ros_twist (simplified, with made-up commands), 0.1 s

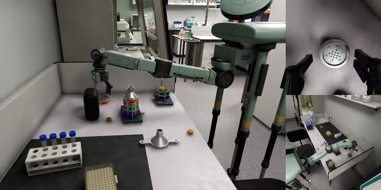R 896 -188 850, 0 0 -100, -87 -49 0, 95. Base. Camera 957 966 1312, -25 -89 -38, -97 26 1

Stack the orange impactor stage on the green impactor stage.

twist: {linear: {x: -0.002, y: -0.001, z: -0.079}, angular: {x: 0.00, y: 0.00, z: 0.00}}
gripper: {position: 0.095}
cmd_vel: {linear: {x: 0.000, y: 0.000}, angular: {z: 0.00}}
